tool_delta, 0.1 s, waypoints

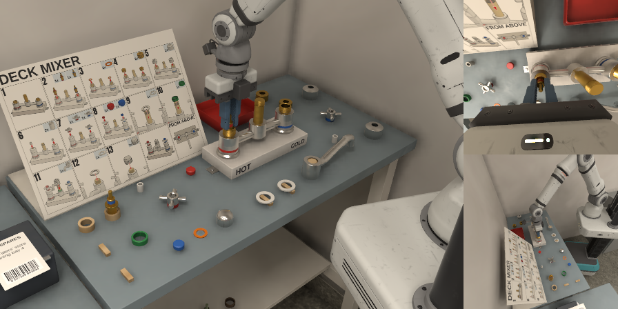R 21 610 1019, 0 100 0, 76 0 65, 15. Camera 725, 2 57 82, 100 -4 0

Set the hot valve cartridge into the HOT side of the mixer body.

R500500501500500500509
